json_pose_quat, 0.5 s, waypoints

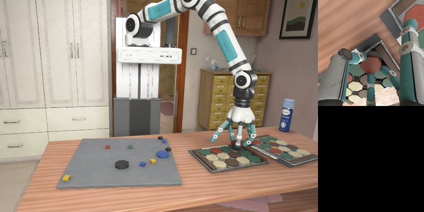R 515 389 42, 0 0 -100, 98 22 0, 42, tips 0 -29 147, 98 -32 141, 17 23 146, -17 23 147, -98 -32 141. Base. Camera 1347 -52 412, -96 13 -26, 13 99 4
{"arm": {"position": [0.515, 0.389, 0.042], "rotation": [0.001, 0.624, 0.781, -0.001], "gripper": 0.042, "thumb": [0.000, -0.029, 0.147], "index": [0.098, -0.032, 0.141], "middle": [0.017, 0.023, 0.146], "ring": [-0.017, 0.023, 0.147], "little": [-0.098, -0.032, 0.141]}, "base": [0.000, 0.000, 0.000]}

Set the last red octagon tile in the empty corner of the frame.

{"arm": {"position": [0.516, 0.388, 0.026], "rotation": [0.001, 0.621, 0.784, -0.001], "gripper": 0.027, "thumb": [0.000, -0.024, 0.145], "index": [0.103, -0.034, 0.137], "middle": [0.014, 0.019, 0.145], "ring": [-0.013, 0.019, 0.145]}}
